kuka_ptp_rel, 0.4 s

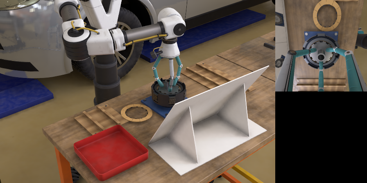R joints 76 35 -78 98 -102 96 99, 494 -74 90, 0 0 -100, -79 61 0, 40, tips 0 -26 200, 23 13 199, -23 13 199. Torso joints 402. Base. Camera 1372 -1108 906, -61 59 -53, 71 71 -3

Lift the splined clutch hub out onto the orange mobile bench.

PTP_REL {A1 0.46, A2 -0.06, A3 0.29, A4 0.31, A5 0.43, A6 0.57, A7 0.34}
GRIP(10.7)
SET_thumb({thumb_x 0.0, thumb_y 9.6, thumb_z -1.1})
SET_index({index_x -10.6, index_y -6.1, index_z -1.2})
SET_middle({middle_x 10.8, middle_y -7.0, middle_z -1.2})
